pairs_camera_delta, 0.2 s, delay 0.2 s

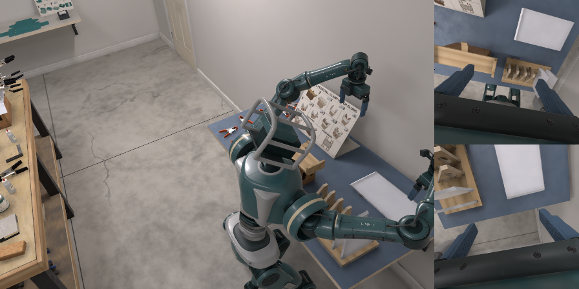R 786 177 1305, 4 63 77, 90 -37 25, 110. L 572 -160 1451, 12 75 65, 44 55 -71, 110. Base. Camera 2163, -12 -75 -65

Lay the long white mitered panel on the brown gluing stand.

R: position x=+8 y=+6 z=+11 | L: position x=+6 y=+9 z=+11 rotation rx=-0.6 ry=-2.3 rz=-1.9 | base forward=+0 left=+0 turn_left=+0.0
